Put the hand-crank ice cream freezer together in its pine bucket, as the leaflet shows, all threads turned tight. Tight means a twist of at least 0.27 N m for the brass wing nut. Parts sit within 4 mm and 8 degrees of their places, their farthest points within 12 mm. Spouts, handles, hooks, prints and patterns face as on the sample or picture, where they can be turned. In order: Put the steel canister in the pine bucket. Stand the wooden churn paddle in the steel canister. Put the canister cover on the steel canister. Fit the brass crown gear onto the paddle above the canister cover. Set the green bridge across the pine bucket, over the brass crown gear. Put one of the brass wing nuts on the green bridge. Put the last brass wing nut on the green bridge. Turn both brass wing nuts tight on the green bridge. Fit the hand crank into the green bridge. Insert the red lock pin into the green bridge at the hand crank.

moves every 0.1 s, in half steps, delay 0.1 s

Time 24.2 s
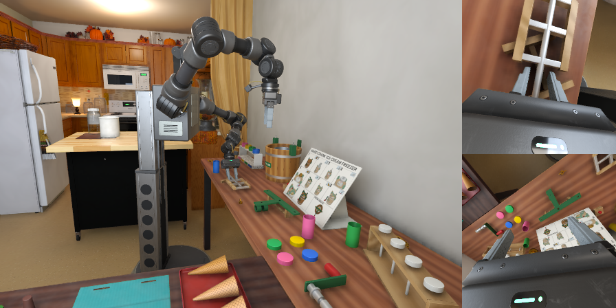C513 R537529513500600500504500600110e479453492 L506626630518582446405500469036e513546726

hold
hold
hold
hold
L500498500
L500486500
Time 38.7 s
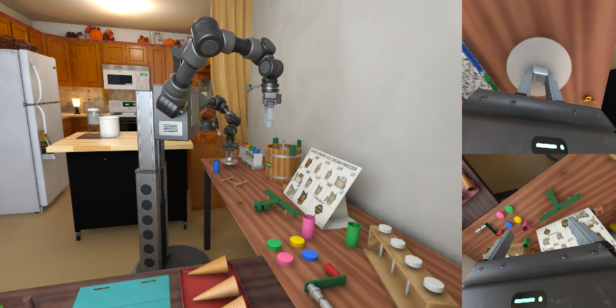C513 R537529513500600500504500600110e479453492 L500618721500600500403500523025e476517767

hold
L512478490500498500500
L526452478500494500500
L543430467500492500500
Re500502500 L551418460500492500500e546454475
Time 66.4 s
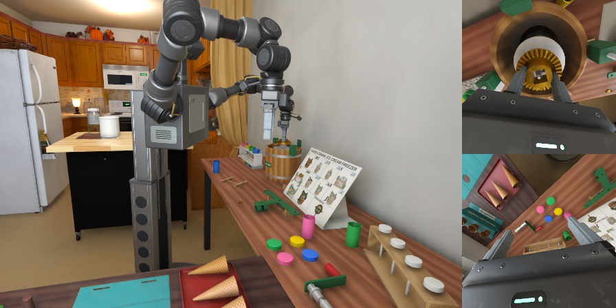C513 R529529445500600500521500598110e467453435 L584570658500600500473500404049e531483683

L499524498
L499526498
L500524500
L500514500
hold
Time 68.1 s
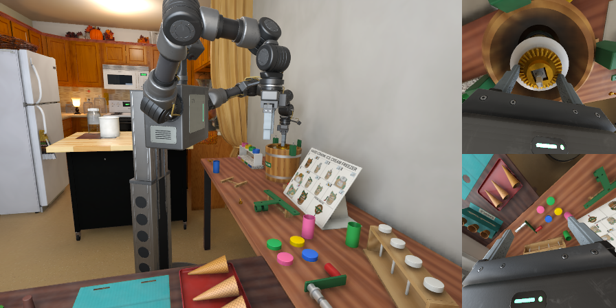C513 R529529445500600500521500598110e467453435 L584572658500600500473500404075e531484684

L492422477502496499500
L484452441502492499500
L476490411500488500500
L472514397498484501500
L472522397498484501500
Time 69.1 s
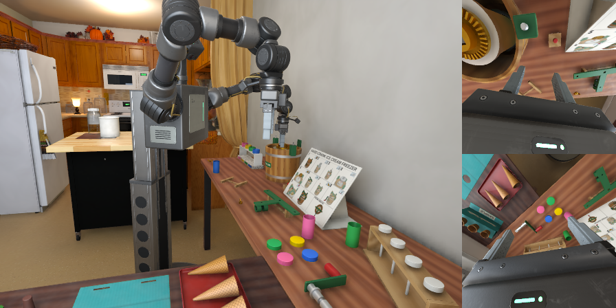C513 R529529445500600500521500598110e467453435 L572572615500600500494500400056e542482664

L473544403500486500500
L472542401498486501500
L472542401497486499500e527522416
L472542401499486498500e524522411
L473542403500486500500
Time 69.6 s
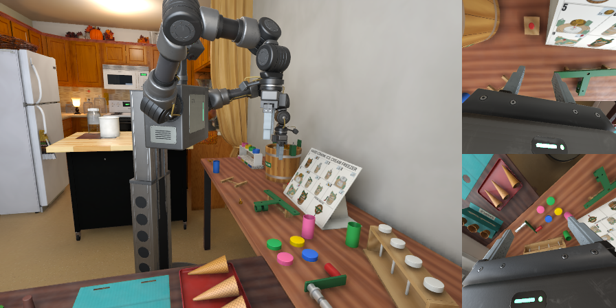C513 R529529445500600500521500598110e467453435 L566583591500600500506500400056e549487647

L473542403498486501500
L473544403500486500500
L472544401500486500500
L472542401500488500500
L472542401499488498500
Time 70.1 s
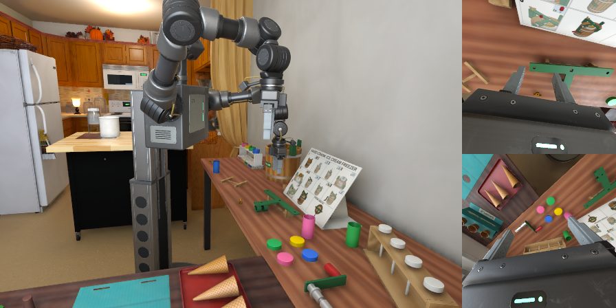C513 R529529445500600500521500598110e467453435 L558595563500600501519501402056e553499617

L472542401499486498500
L472542404499486498500e481536408
L474540407498486501500e475536409
L480532428500490500500e477530427
L485522448499494498500e482524450
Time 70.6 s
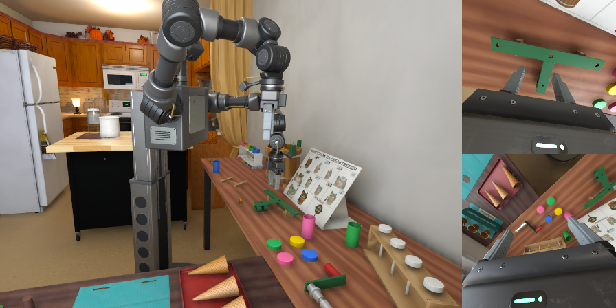C513 R529529445500600500521500598110e467454436 L552605540499600501530501405056e549507597

L492512472499496498500e490512473
L497506488
hold
L500500500
hold
hold
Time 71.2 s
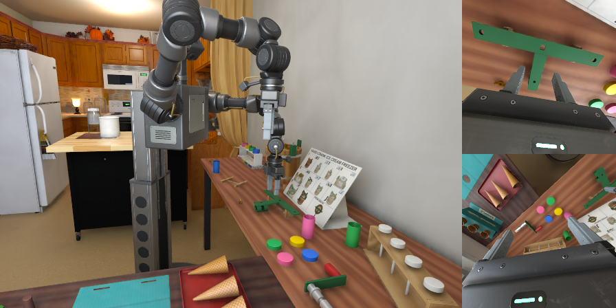C513 R529529445500600500521500598110e467453435 L551607535500600500532500405056e546511589

hold
hold
hold
L501500502
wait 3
L499524503
L499548503
L499558503
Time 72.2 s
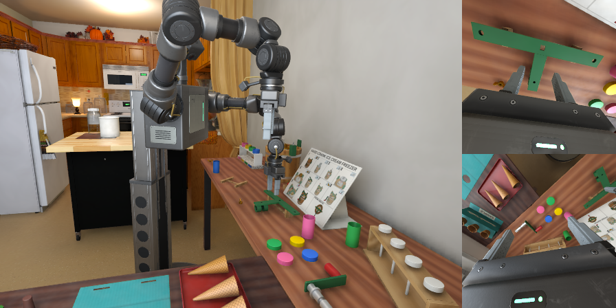C513 R529529445500600500521500598110e467453435 L551609535500600500532500405056e547512589

L501554502
L500544500
L498532501
L498516501
hold
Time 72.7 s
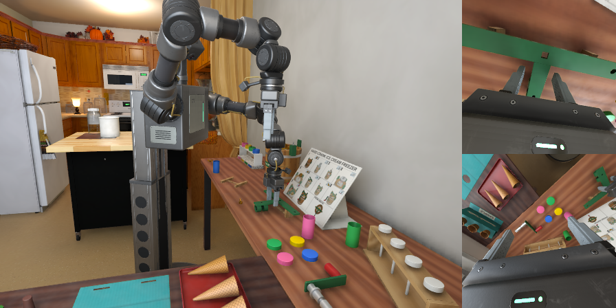C513 R529529445500600500521500598110e467453435 L551622535500600500532500405056e545521587

hold
L500498500498500501460
L500498500498500501460
L500500500500500500460
L500500500500500500460
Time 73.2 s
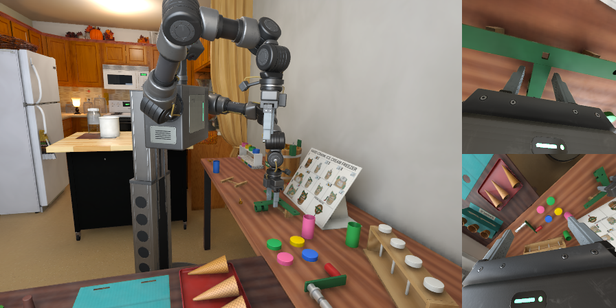C513 R529529445500600500521500598110e467453435 L551622535500600500532500405049e546522588

L500500500500500500465
hold
L500498500
L500486500
L500472500
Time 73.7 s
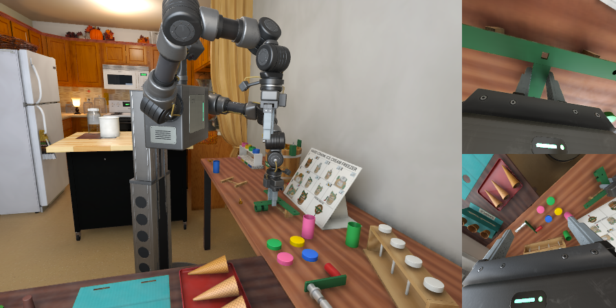C513 R529529445500600500521500598110e467453435 L551622535500600500532500405029e545522588

L500464500
L498466501
L498480501
L500492500
hold
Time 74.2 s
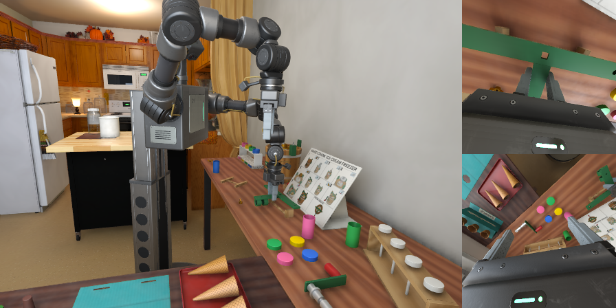C513 R529529445500600500521500598110e467453435 L551615535500600500532500405029e546517589

hold
L505484526
L510466553e524464551
L516448577500502500500
L517440589
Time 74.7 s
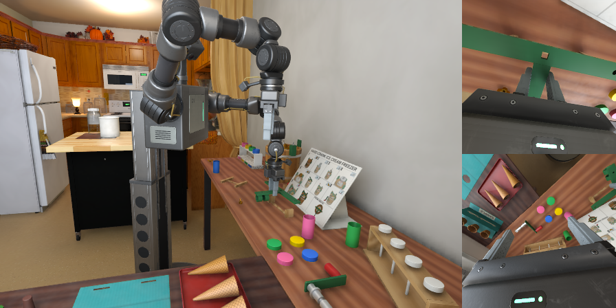C513 R529529445500600500521500598110e467453435 L553609544500600500532500405029e550511598

L519434597
L519434597500502500500
L518434598
L518434598501502502500
L521434599501502502500e492442595
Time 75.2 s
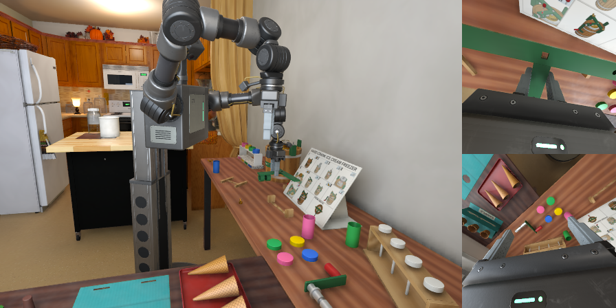C513 R529529445500600500521500598110e467453435 L558592570500600499530499405029e553498626

L519434597
L518436595500502500500
L519438597
L522440600501502502500
L520444601501502502500e461452584
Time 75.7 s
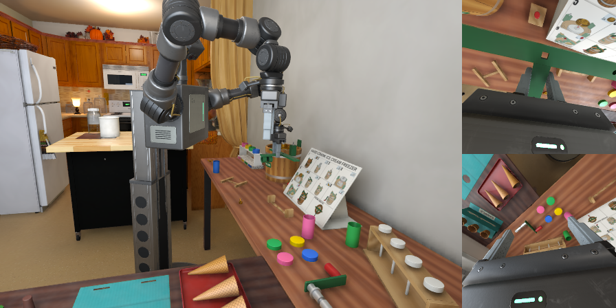C513 R529529445500600500521500598110e467453435 L562577593500600499529499404029e549487646

L519448604503502501500e455448579
L520448606502502499500e453458578
L520454606500502500500e454476577
L522460607500502500500
L524470611500502500500
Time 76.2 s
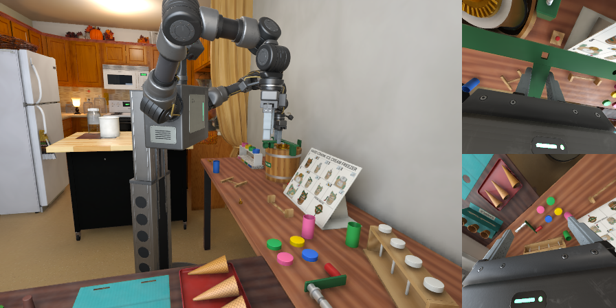C513 R529529445500600500521500598110e467453435 L568563623499600499527499404029e535477673

L525482612502502499500
L524496615503502501500
L522506607503502501500e469514548
L517508586500502500500e475510535
L513506561
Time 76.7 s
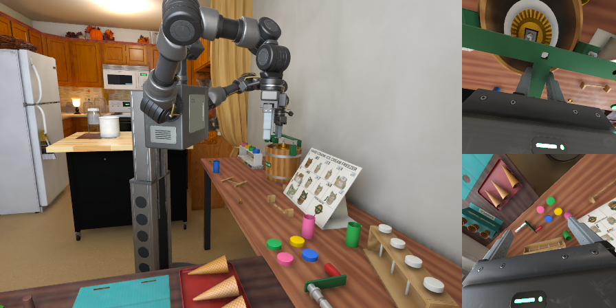C513 R529529445500600500521500598110e467453435 L573562649499600499525500403029e528479685

L508504535
L503502515502500499500
L500500504
L500498500
hold
